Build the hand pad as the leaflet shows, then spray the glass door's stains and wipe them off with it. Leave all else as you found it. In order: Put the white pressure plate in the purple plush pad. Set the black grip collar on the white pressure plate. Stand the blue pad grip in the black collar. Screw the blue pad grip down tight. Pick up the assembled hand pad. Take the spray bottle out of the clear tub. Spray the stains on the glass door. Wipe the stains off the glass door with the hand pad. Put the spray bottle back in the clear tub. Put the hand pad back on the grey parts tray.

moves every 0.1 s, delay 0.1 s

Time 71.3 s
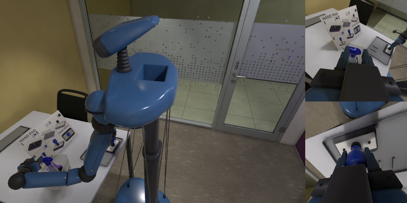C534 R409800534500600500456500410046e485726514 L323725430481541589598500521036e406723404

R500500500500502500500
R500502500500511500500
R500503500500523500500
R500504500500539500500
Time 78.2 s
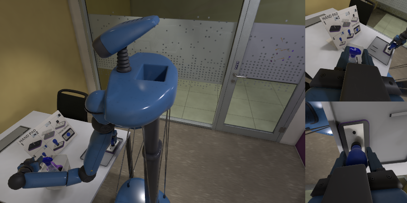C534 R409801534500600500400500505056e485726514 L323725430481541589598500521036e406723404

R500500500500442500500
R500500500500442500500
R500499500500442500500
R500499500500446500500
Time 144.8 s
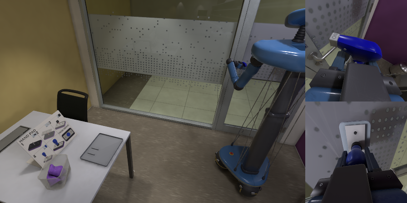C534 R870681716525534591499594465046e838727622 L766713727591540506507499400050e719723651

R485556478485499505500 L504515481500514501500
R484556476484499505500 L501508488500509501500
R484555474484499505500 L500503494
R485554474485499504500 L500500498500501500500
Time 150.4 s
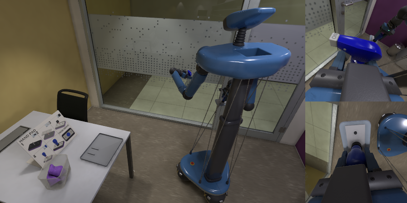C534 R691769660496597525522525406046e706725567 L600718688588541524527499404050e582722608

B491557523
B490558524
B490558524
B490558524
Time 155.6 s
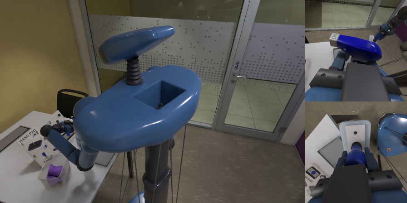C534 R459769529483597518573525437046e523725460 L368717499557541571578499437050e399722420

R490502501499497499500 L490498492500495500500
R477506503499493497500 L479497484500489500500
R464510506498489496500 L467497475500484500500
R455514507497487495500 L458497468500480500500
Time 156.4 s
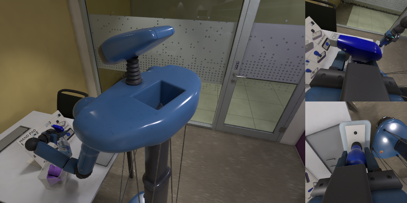C534 R426780534493600506593509464046e497730486 L338716475519541589598500480050e399724408

R449517508496484494500 L456496455500480500500
R454520508497486495500 L459499456500482501500
R470527505498491497500 L468513464500486501500
R487532502499496499500 L478528475500490500500
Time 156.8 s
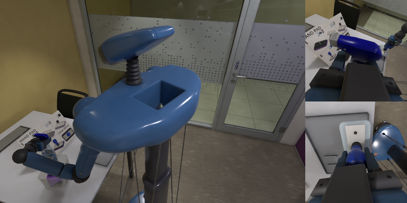C534 R407790538500600500599500483046e476725497 L321717457494541591600501506050e398724402

R498528501 L491538487
R501519501 L500542494500498500500
R502512500 L504543495
R502508500 L504542493
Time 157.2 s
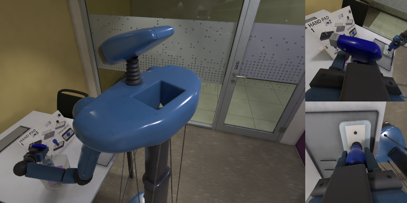C534 R406799538500600500599500484046e474724499 L318733453490540591599500511050e402725401

R501504500 L502539493
L502536494
L502533496
L501529500
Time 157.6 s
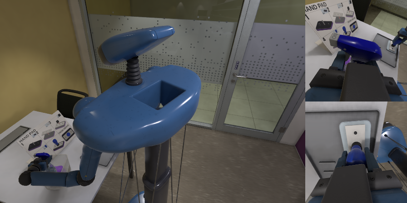C534 R406801538500600500599500484046e474724499 L319752451490540591599500511050e405726400

L499521510
L499513519
L498505525
L497501528
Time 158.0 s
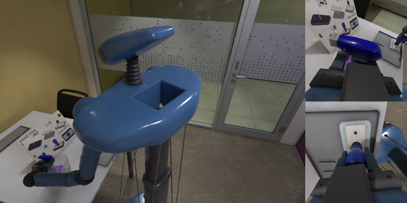C534 R406801538500600500599500484046e474724499 L318759458490541591599500511050e404726402

L496499530
L497497527
L499490510
L502484491
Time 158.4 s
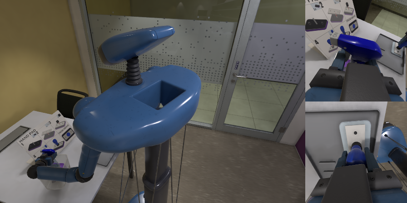C534 R406801538500600500599500484046e474724499 L317758468490541591599500511050e402725405

L505483477
L508487470
L510494468
L511502471
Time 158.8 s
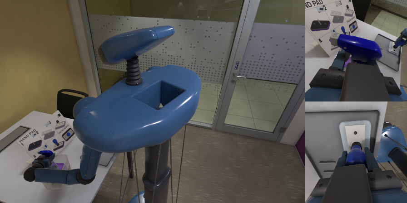C534 R406801538500600500599500484046e474724499 L319753458490541591599500511050e405726403

L508512480
L504519489
L502518495
L501513498
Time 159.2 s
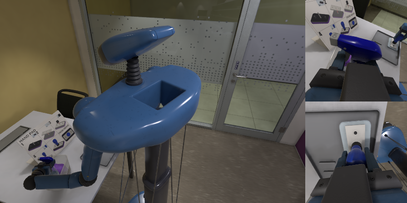C534 R406801538500600500599500484046e474724499 L322760450490540591599500511050e408727400

L499509499
L498507500499500500500
L495503501
L491500502
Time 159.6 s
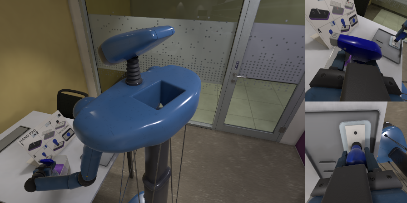C534 R406801538500600500599500484046e474724499 L321763450490541591599500511050e407727400

L489499502
L491500502
L495499501
L498499500
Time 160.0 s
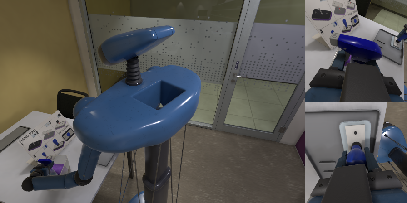C534 R406801538500600500599500484046e474724499 L317763451490541591599500511050e402725400

hold
hold
hold
hold
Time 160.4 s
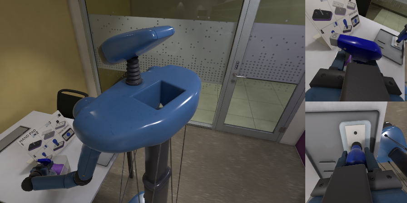C534 R406801538500600500599500484046e474724499 L317763451490541591599500511050e402725400

L500500500
L500500501
hold
hold
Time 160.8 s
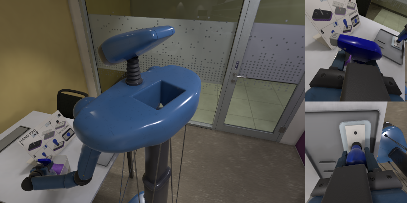C534 R406801538500600500599500484046e474724499 L317763451490541591599500511050e401725401

hold
hold
L500499500500500500500
hold
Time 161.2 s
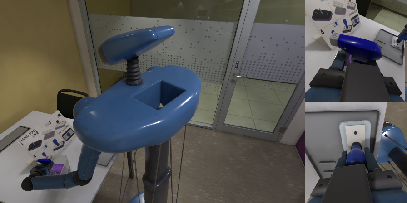C534 R406801538500600500599500484046e474724499 L317763451490541591599500511050e401725401

hold
hold
hold
hold
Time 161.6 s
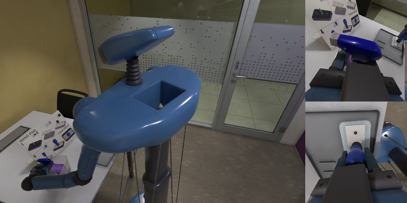C534 R406801538500600500599500484046e474724499 L317763451490541591599500511050e401725401

hold
hold
R500500500500500500524 L500499500500500500540
L500499500500500500540
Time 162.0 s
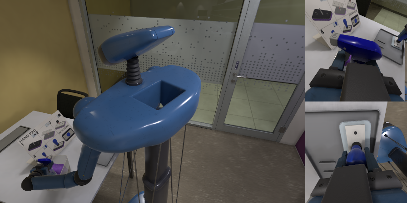C534 R406801538500600500599500484046e474724499 L317763451490541591599500511050e401725401

L501499500500500500540
L501499500500500500540
L500499499500500500540
L501500499500500500522
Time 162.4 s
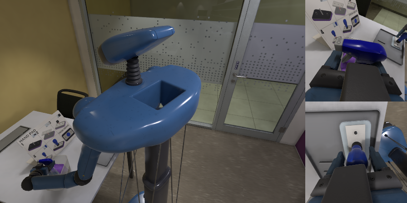C534 R406801538500600500599500484070e474724499 L317763451490541591599500511086e401725401

L500500500
hold
hold
R500491500
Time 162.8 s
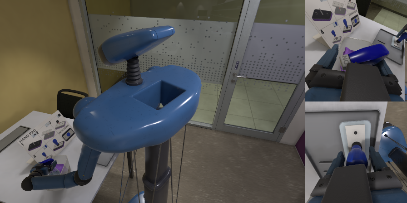C534 R406801538500600500599500484070e474724499 L317763451490541591599500511093e401725401

R501480500
R501468500
R500459500
R500455500
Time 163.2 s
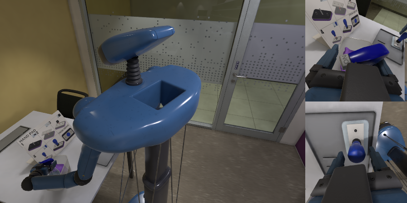C534 R406788538500600500599500484070e475725498 L317763451490541591599500511093e401725401

R500456499
R500465500
R500475500
R501486500
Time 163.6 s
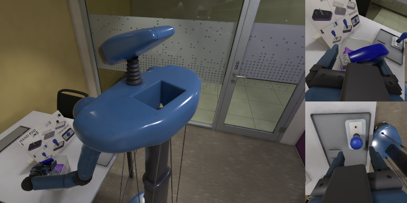C534 R406773538500600500599500484070e475725498 L317763451490541591599500511093e401725401

hold
R500499500
hold
hold
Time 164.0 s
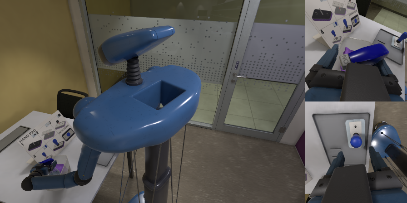C534 R406771538500600500599500484070e475724498 L317763451490541591599500511093e401725401

hold
R500500500
R499500500
hold
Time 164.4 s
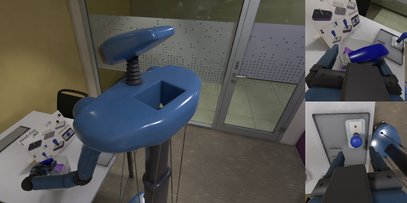C534 R406771538500600500599500484070e475724498 L317763451490541591599500511093e401725401

hold
L505501492
L509501482
L509501471
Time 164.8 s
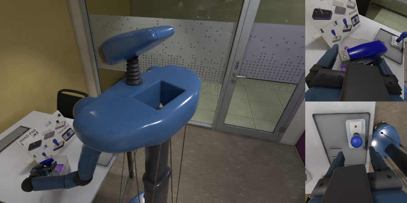C534 R406771538500600500599500484070e474724498 L319764447490541591599500511093e403726400

L506501464
L505501460501500500500
R500500500 L505498459
L505491458
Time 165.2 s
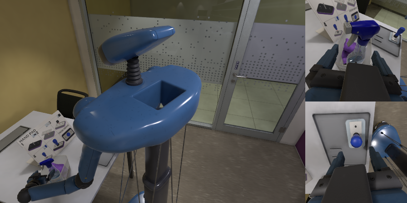C534 R406771538500600500599500484070e474724498 L321764430490540591599500511093e404726395

L505485458
L505481459
L505481461
L504485470
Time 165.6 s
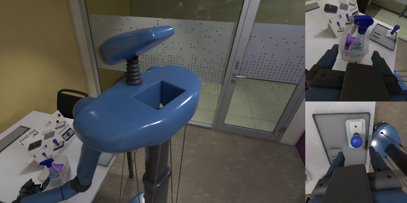C534 R406771538500600500599500484070e474724498 L323756412490540591599500511093e402725390

L502490480
L501495491
hold
hold
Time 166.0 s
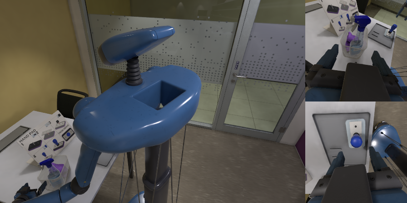C534 R406771538500600500599500484070e474724498 L324754407490540591599500511093e402724388

L500499500
hold
L501500505500497500494
L502502516500492500500
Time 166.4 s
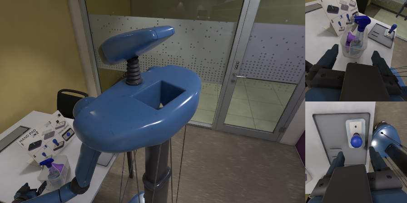C534 R406771538500600500599500484070e474724498 L323753407489541591599500512093e401724387

L503503527500487500500
L505502536500482500500
L506502541500479501500
L505503541500479501500
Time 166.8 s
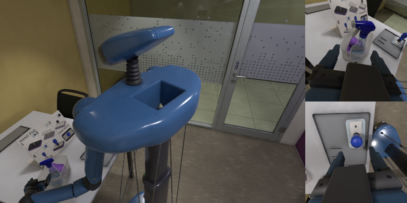C534 R406771538500600500599500484070e474724498 L325755422466541585593500537087e421730398

L502504537501482500500
L497506533501486500500
L492509528500491500500
L488511524
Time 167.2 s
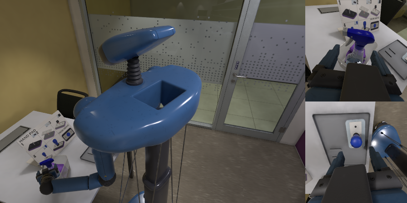C534 R406771538500600500599500484070e474724498 L325757437449541576583500556087e434730402

L486512521
L485511520
L487509518
L490507514
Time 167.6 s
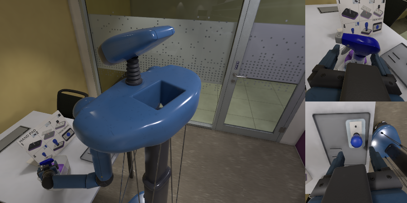C534 R406771538500600500599500484070e474724498 L319762445448541575583500556087e430730401

L494505509
hold
L500500501
hold
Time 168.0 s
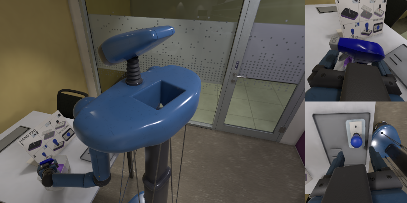C534 R406771538500600500599500484070e474724498 L317764449448541575583500556087e427730402

hold
L500500499500500500473
hold
hold
hold
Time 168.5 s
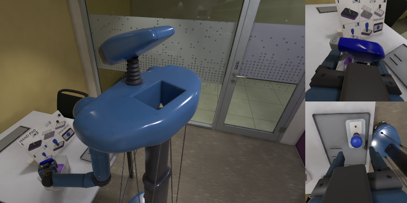C534 R406771538500600500599500484070e474724498 L317764448448541575583500556066e427730402

hold
hold
L500498501
L500497501500501501500
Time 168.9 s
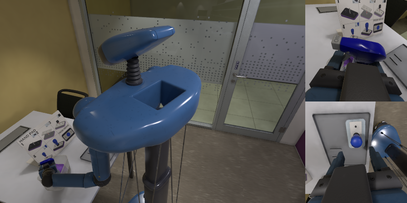C534 R406771538500600500599500484070e474724498 L317764449449541575583500556062e427730402

L500496501500504501500
L500496501500507500500
L500498502500511500500
L500499504500514500500
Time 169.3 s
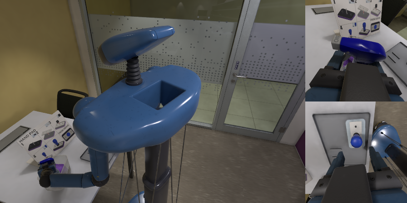C534 R406771538500600500599500484070e474724498 L317763449457541581588500547062e422730402

L500499504500515500500
L500499503500516500500
L500498503500516500500
L501498502500514500500
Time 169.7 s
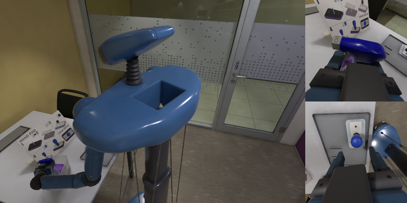C534 R406771538500600500599500484070e474724498 L317763451477540589597500525062e410728401

L501499502500510500500
L501499501500507500500
L501500501500505500500
L501502500
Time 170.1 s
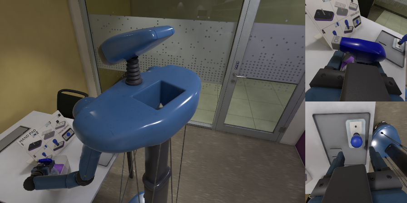C534 R406771538500600500599500484070e474724498 L317763452488540591599500513062e403726401

L500502500
hold
hold
hold
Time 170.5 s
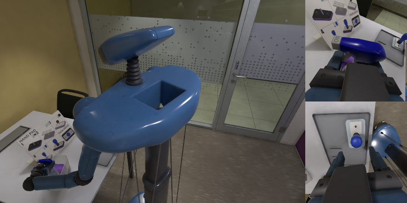C534 R406771538500600500599500484070e474724498 L317764452488540591599500513062e402726401

L500501500500500500531
hold
hold
hold
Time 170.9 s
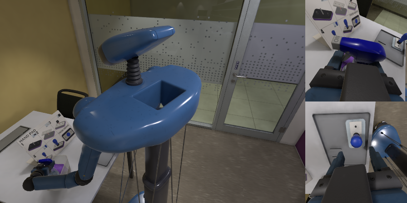C534 R406771538500600500599500484070e474724498 L317764452488540591599500513065e402725401

hold
hold
hold
L501499500
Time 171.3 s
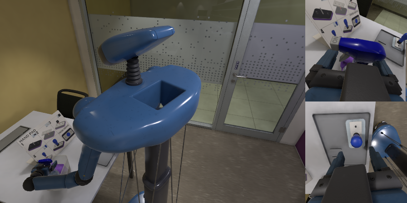C534 R406771538500600500599500484070e474724498 L317764452489540591599500513093e402726401

hold
hold
hold
L499500490
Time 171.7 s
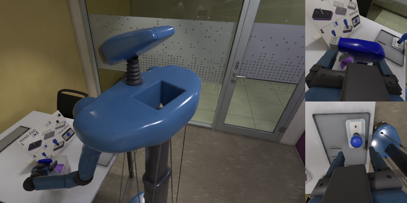C534 R406771538500600500599500484070e474724498 L317764452488540591599500513093e403726401

L498500478
L501501469
L504501464
L506500461
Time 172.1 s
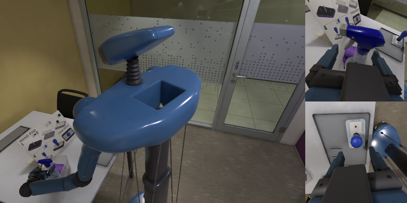C534 R406771538500600500599500484070e474724498 L317765439488540591599500513093e402725397

L506497460
L506491459
L506485458
L505481459
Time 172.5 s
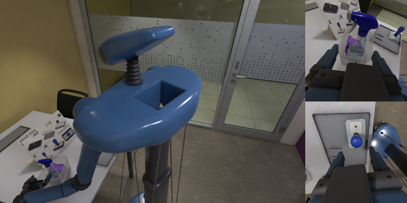C534 R406771538500600500599500484070e474724498 L320762423488540591599500513093e402725393

L505481462
L504485471
L503490481
L501495491
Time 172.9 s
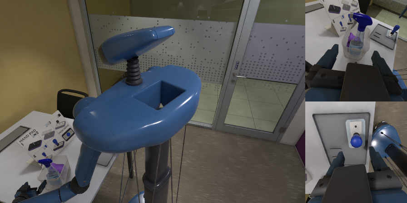C534 R406771538500600500599500484070e474724498 L321755408488540591599500513093e401724388

hold
hold
L500499500
hold
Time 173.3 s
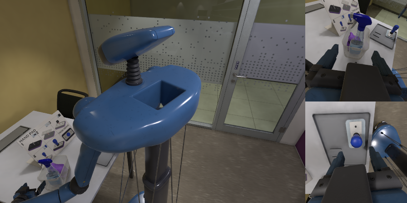C534 R406771538500600500599500484070e474724498 L321754407489540591599500513093e400724387

hold
hold
hold
hold
